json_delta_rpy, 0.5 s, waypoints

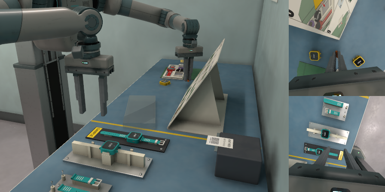R 392 -410 136, -1 0 -100, -100 -8 1, 57. L 561 255 42, 0 0 -100, -84 -54 0, 9. Base. Camera 769 -1043 472, -30 88 -38, 95 32 -1

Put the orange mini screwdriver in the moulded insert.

{"right": {"position": {"x": 0.1, "y": 0.2, "z": 0.0}}, "left": {"position": {"x": -1.7, "y": 3.3, "z": 13.6}, "rotation": {"roll": -0.3, "pitch": 0.1, "yaw": -14.1}, "grip": 0.05}}
